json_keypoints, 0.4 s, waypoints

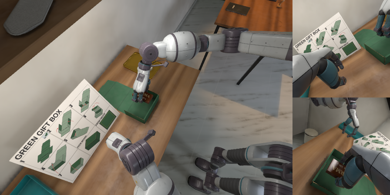R 654 -79 100, 0 0 -100, 1 100 0, 50, tips 22 22 153, 30 92 155, 6 92 155. L 603 220 118, 1 0 -100, -100 3 -1, 30, tips 21 -33 153, 30 -83 154, 6 -84 154. Base. Camera 415 285 830, 26 -43 -87, -89 -46 -3
{"right": {"points": [653.8, -79.6, 219.6, 653.7, -114.5, 99.5, 654.7, -44.4, 99.6], "thumb": [21.5, 21.5, 153.5], "index": [30.1, 92.1, 154.8], "middle": [5.6, 92.1, 154.8]}, "left": {"points": [601.9, 219.7, 238.0, 577.4, 220.5, 117.8, 627.7, 218.9, 118.1], "thumb": [21.5, -32.8, 153.4], "index": [30.1, -83.2, 154.2], "middle": [5.6, -83.8, 154.1]}, "base": [0.0, 0.0, 0.000]}

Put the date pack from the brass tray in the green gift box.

{"right": {"points": [648.9, -72.6, 157.0, 648.2, -99.4, 36.8, 649.1, -44.3, 37.1], "thumb": [22.5, 34.0, 152.1], "index": [29.9, 85.4, 154.0], "middle": [5.8, 86.4, 153.5]}, "left": {"points": [602.0, 219.1, 238.1, 577.5, 219.8, 118.0, 627.7, 218.3, 118.2], "thumb": [21.5, -32.5, 153.3], "index": [30.1, -83.3, 154.2], "middle": [5.6, -84.1, 154.0]}, "base": [0.0, 0.1, 0.000]}
